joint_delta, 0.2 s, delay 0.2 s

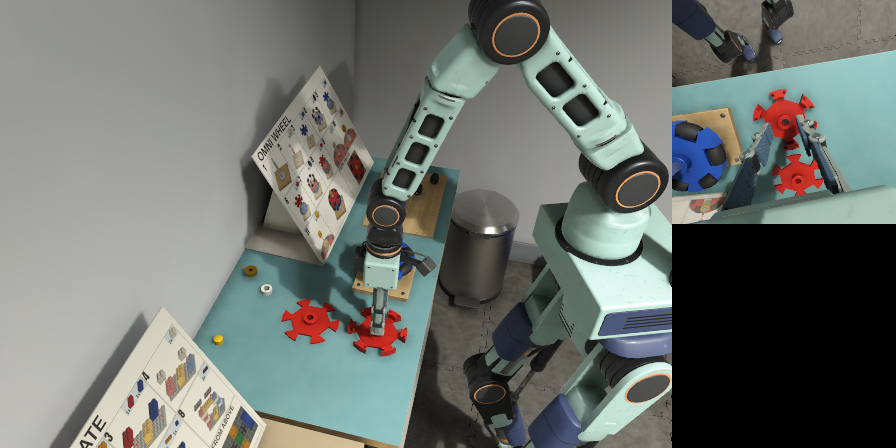R joints -1 37 -6 125 11 19 2, 414 -28 50, 0 0 -100, 28 96 0, 42. Torso joints 409. Base. Camera 603 796 996, -10 -76 -65, -99 12 0

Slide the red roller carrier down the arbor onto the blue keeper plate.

R506507506501503489495500
